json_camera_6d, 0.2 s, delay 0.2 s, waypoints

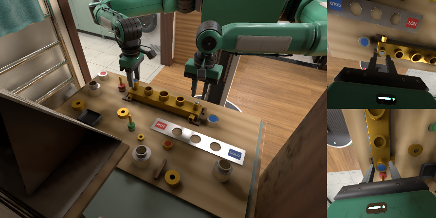R -119 -116 791, -1 72 69, -36 64 -68, 43. L 126 -52 685, -1 72 70, -90 -30 30, 26. Camera 560, 1 -72 -70
{"right": {"position": [-0.119, -0.116, 0.791], "rotation": [0.933, 0.259, -0.251, -0.360, 0.641, -0.678], "gripper": 0.043}, "left": {"position": [0.126, -0.052, 0.685], "rotation": [-0.429, 0.629, -0.649, -0.903, -0.304, 0.302], "gripper": 0.026}}

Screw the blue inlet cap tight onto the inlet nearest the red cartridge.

{"right": {"position": [-0.120, -0.116, 0.791], "rotation": [0.847, -0.357, 0.393, 0.531, 0.593, -0.605], "gripper": 0.043}, "left": {"position": [0.126, -0.052, 0.685], "rotation": [-0.437, 0.623, -0.649, -0.899, -0.311, 0.307], "gripper": 0.026}}
